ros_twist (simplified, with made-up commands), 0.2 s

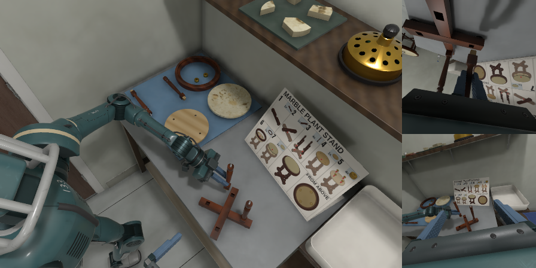R 407 -175 441, 78 55 -29, 58 -82 1, 110. L 572 117 125, 65 -50 -57, 61 79 1, 14. Base. Camera 395 -286 1073, 12 54 -83, 98 -22 -1

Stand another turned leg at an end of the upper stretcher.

right_twist: {linear: {x: 0.000, y: 0.000, z: 0.000}, angular: {x: 0.00, y: 0.00, z: 0.00}}
right_gripper: {position: 0.110}
left_twist: {linear: {x: 0.052, y: -0.059, z: -0.044}, angular: {x: -0.04, y: 0.02, z: -0.03}}
left_gripper: {position: 0.000}
cmd_vel: {linear: {x: 0.000, y: 0.000}, angular: {z: 0.00}}
